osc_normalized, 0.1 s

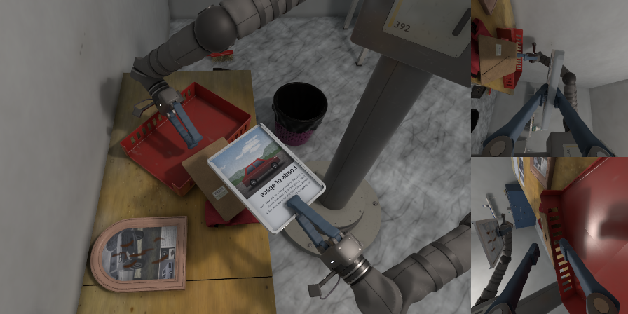R 458 -426 95, 27 86 -44, -7 -43 -90, 45. L 546 -67 229, -28 -95 12, 4 11 99, 2. Camera 889 -7 901, -47 -29 -83, -55 84 1

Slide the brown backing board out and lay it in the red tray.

[0.000, 0.000, 0.000, 0.000, 0.000, 0.000, 0.27, 0.000, 0.000, 0.000, 0.000, 0.000, 0.000, 1.00]
